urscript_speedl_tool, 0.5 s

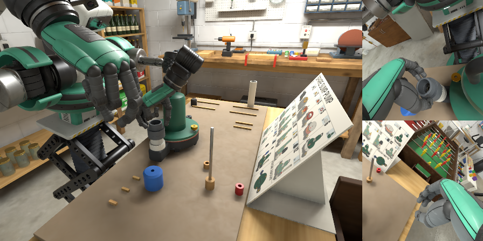R -104 129 293, 0 100 0, 94 0 -34, 16, tips 15 32 124, 24 63 125, 6 62 125, -10 40 66, -22 39 59. L -88 286 583, -1 100 3, 100 1 9, 48, tips 14 -15 124, 24 -78 126, 6 -79 126, -10 -41 61, -21 -40 56. Base. Camera 1254, -1 43 90, 100 3 0

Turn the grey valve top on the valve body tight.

speedl(in_tool([0.000, 0.000, 0.000, 0.00, 0.00, 0.00]), a=5) # right
rq_move(213) # right
set_thumb([0.000, 0.000, 0.000]) # right
set_index([0.000, 0.000, 0.000]) # right
set_middle([0.000, 0.000, 0.000]) # right
set_ring([0.000, 0.000, 0.000]) # right
set_little([0.000, 0.000, 0.000]) # right
speedl(in_tool([0.000, 0.000, 0.000, -0.14, 0.13, -0.98]), a=5) # left
rq_move(130) # left
set_thumb([0.001, -0.002, 0.000]) # left
set_index([0.000, 0.000, 0.000]) # left
set_middle([0.000, 0.000, 0.000]) # left
set_ring([0.000, 0.000, 0.005]) # left
set_little([-0.001, 0.000, 0.006]) # left
set_base([0.000, 0.000, 0.000])
